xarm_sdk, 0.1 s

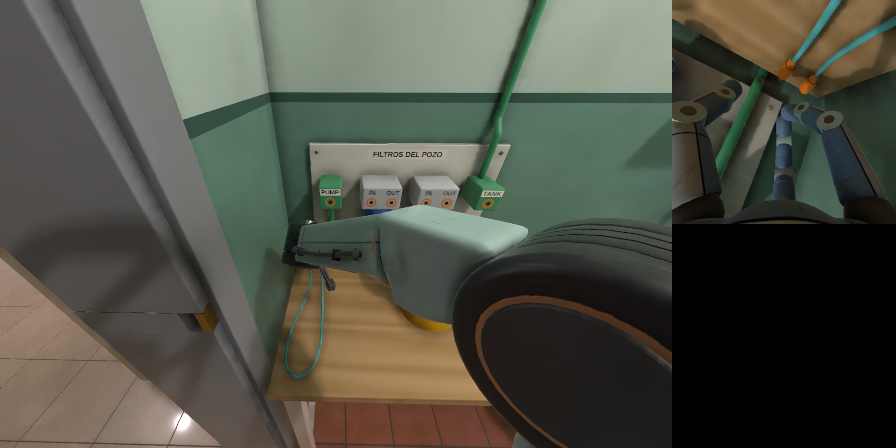R 597 284 79, 70 1 -71, -1 100 1, 33, tips 0 -57 149, 5 2 144, -9 5 147. Base. Camera 111 213 523, 82 3 -57, 4 -100 0
arm.set_servo_cartesian([597.4, 284.4, 79.0, 179.4, 44.6, -179.9])
arm.set_gripper_position(197)
arm.move_thumb(0.0, -57.1, 148.6)
arm.move_index(4.9, 2.4, 144.5)
arm.move_middle(-9.3, 5.4, 146.8)
base.move(0.0, 0.0, 0.0)

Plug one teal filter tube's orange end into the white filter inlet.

arm.set_servo_cartesian([605.3, 285.7, 73.0, 178.9, 44.3, -180.1])
arm.set_gripper_position(189)
arm.move_thumb(0.0, -57.3, 148.6)
arm.move_index(4.2, 2.0, 143.8)
arm.move_middle(-9.1, 5.4, 146.9)
base.move(0.0, -0.1, 0.0)
